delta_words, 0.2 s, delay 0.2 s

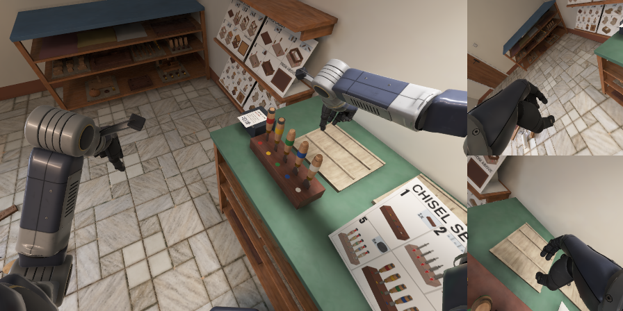R 304 480 544, 1 100 0, 78 -1 63, 34, tips 15 23 124, 24 71 125, 7 71 125, -10 41 65, -21 39 59. L -290 444 361, 0 100 0, 38 0 -92, 17, tips 15 -25 125, 15 -69 126, 6 -43 74, -10 -41 66, -21 -39 59. Base. Camera 715, 0 76 65, 100 0 0

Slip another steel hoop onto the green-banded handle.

R right 95 down 24 near 34 cw 2 tipleft 1 open 1t500501500i500499500m500500500r500499501l500500500 L right 0 tipaway 0t500501500i500500500m500500500r500500500l500500500 B500500500
